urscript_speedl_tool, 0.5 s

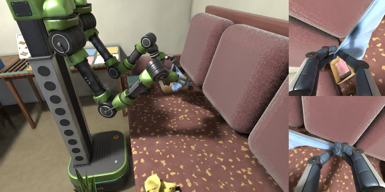R 203 448 795, 86 47 19, 38 -37 -85, 0, tips 0 -2 143, 12 1 146, -12 2 147. L 167 449 1024, 82 52 25, -36 79 -50, 0, tips 0 9 144, 12 -9 146, -12 -8 146. Base. Camera 1454, -3 55 84, 100 5 0

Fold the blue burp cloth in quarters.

speedl(in_tool([0.000, 0.000, 0.000, 0.00, 0.00, 0.00]), a=5) # right
rq_move(255) # right
set_thumb([0.000, 0.000, 0.000]) # right
set_index([0.000, 0.000, 0.000]) # right
set_middle([0.000, 0.000, 0.000]) # right
speedl(in_tool([0.000, 0.000, 0.000, 0.00, 0.00, 0.00]), a=5) # left
rq_move(253) # left
set_thumb([0.000, 0.000, 0.000]) # left
set_index([0.000, -0.005, 0.000]) # left
set_middle([0.000, 0.000, 0.000]) # left
set_base([0.000, 0.000, 0.000])
